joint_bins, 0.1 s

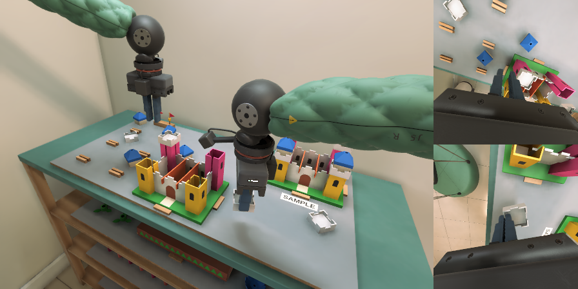R joints 60 35 -96 111 -123 77 -32, 591 -46 107, 0 1 -100, 92 40 1, 2. L joints 79 52 -108 106 74 -66 68, 705 284 178, 0 1 -100, 17 -99 -1, 14. Torso joints 912. Base. Camera 259 -135 441, 78 37 -51, 46 -89 5

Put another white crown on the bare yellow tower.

128 119 132 128 129 137 149 0 126 132 129 120 131 131 137 32 127 128 128 128
